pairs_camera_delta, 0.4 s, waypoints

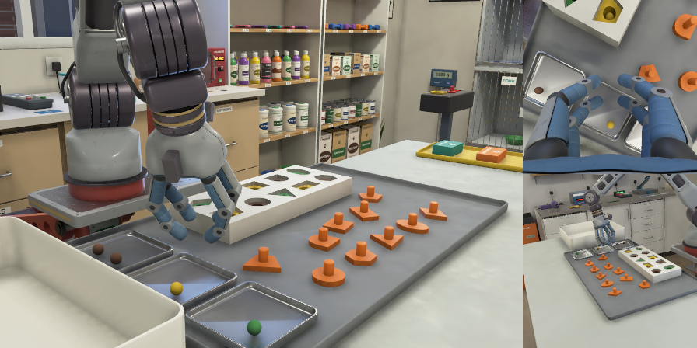R -81 63 680, 7 81 58, 97 6 -21, 23, tips 18 -20 147, 18 19 146, -18 20 147, -18 -19 146. Base. Camera 318, 1 -96 -27

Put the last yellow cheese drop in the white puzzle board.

position x=-17 y=+32 z=-57 rotation rx=-0.2 ry=+0.0 rz=+0.1 grip=-1 thumb thumb_x=+0 thumb_y=+0 thumb_z=+0 index index_x=+0 index_y=+0 index_z=+0 middle middle_x=+0 middle_y=+0 middle_z=+0 ring ring_x=+0 ring_y=+0 ring_z=+0 | base forward=+0 left=+0 turn_left=+0.0
